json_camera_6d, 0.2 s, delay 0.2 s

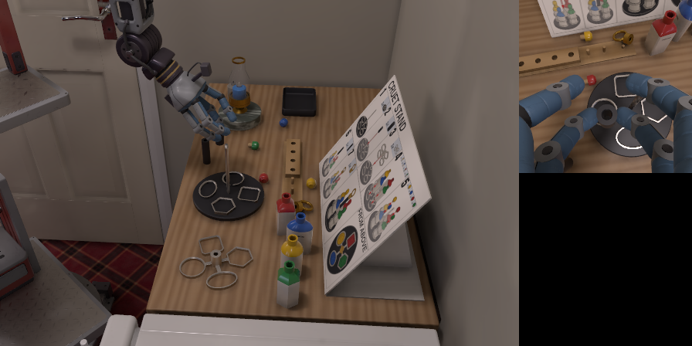R -84 -104 1180, 67 67 33, -24 61 -75, 36, tips 18 -26 147, 18 26 147, -18 16 150, -18 -14 150. Base. Camera 827, 0 -78 -62
{"arm": {"position": [-0.084, -0.104, 1.180], "rotation": [0.701, -0.427, -0.571, -0.242, 0.612, -0.753], "gripper": 0.036, "thumb": [0.018, -0.026, 0.147], "index": [0.018, 0.026, 0.147], "middle": [-0.018, 0.016, 0.150], "ring": [-0.018, -0.014, 0.150]}, "base": [0.000, 0.000, 0.000]}

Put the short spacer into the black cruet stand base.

{"arm": {"position": [-0.109, -0.115, 1.119], "rotation": [0.726, -0.442, -0.527, -0.179, 0.619, -0.765], "gripper": 0.036, "thumb": [0.018, -0.026, 0.147], "index": [0.018, 0.027, 0.147], "middle": [-0.018, -0.001, 0.144], "ring": [-0.018, 0.003, 0.144]}, "base": [0.000, 0.000, 0.000]}
